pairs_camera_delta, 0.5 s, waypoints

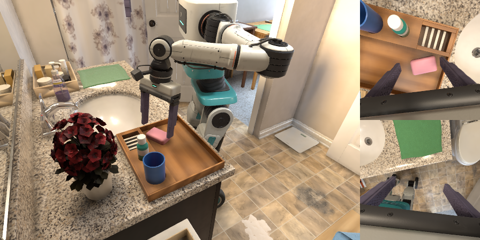R -265 -558 1130, 0 82 57, -16 -57 81, 128. L -77 23 734, -11 86 49, -79 -38 49, 104. Base. Camera 514, 0 -82 -57

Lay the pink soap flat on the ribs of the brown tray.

L: position x=-1 y=-11 z=+13 rotation rx=+5.2 ry=+0.2 rz=-7.0 | base forward=+0 left=+0 turn_left=+0.0
